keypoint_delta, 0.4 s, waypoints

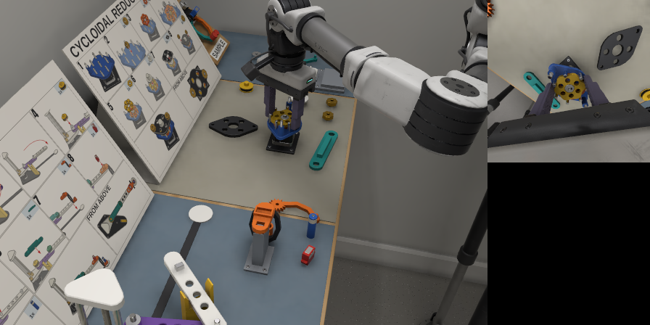R 89 626 920, 1 100 1, -74 0 67, 56. Camera 697, 1 63 78, 100 -2 0

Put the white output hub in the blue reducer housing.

R500501501508501491492501506
